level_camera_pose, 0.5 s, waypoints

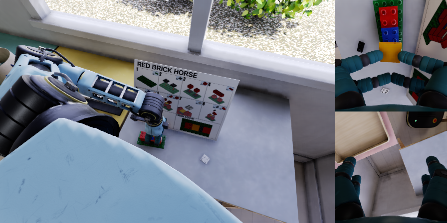R 471 279 -190, 0 100 0, -77 0 64, 112, tips 19 -66 131, 19 66 131, -19 66 131, -19 -66 131. L -45 633 255, 1 100 1, 27 -1 96, 19, tips 19 17 109, 19 -19 111, -19 -6 104, -19 6 104. Base. Head 40 60. Camera 728, 0 87 50, 100 0 0
R618570202500600500423500564112t500500500i500500500m500500500r500500500 L489658314501600501527499596019t500500500i500500500m500500500r500500500 B500500500 E500500

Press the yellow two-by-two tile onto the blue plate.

R618570203500600500423500564112 L486660314500600501519499598005t500491494i500518486m500502498r500498498
